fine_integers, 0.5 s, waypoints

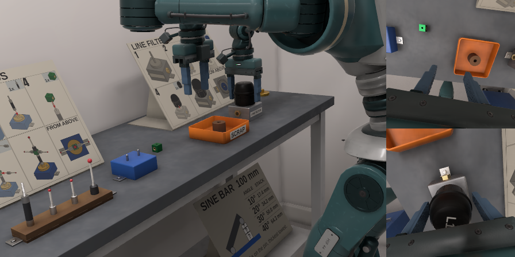R 462 -59 69, 0 1 -100, 99 11 0, 84. L 400 201 159, 0 0 -100, 5 -100 0, 55. Base. Camera -503 1033 428, 71 -64 -30, -68 -73 -8
46214,-5862,6940,-20869,-23385,-100,8405,40006,20134,15945,-31391,-817,5,5467,0,0,0

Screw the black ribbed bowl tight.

46214,-5862,13940,-20907,-23424,-115,8405,40023,20041,16041,-31360,-753,-45,5467,-56,35,0
